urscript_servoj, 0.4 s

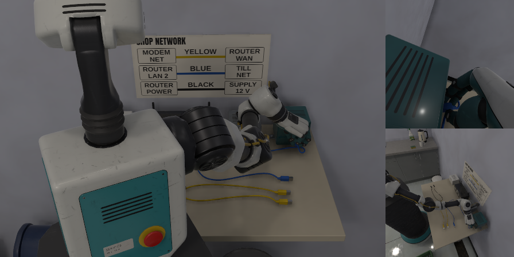R joints 31 37 41 -9 -80 110, 383 -702 41, 12 -14 -98, -59 -81 4, 5, tips 7 41 123, 25 58 125, 5 64 127, -10 43 56, -22 42 51. Torso joints 444. Base. Camera -609 99 994, 74 -32 -59, -41 -91 -2
servoj([0.5368, 0.6540, 0.7232, -0.1621, -1.3886, 1.9132])
rq_move(241)
set_thumb([0.007, 0.041, 0.123])
set_index([0.025, 0.058, 0.125])
set_middle([0.005, 0.064, 0.127])
set_ring([-0.010, 0.043, 0.056])
set_little([-0.022, 0.042, 0.051])
set_torso([0.444])
set_base([0.000, 0.000, 0.0000])

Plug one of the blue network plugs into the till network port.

servoj([0.5291, 0.6565, 0.7351, -0.1570, -1.3929, 1.9143])
rq_move(255)
set_thumb([0.017, 0.062, 0.114])
set_index([0.021, 0.045, 0.121])
set_middle([0.005, 0.046, 0.119])
set_little([-0.021, 0.041, 0.051])
set_base([0.000, 0.000, -0.0004])
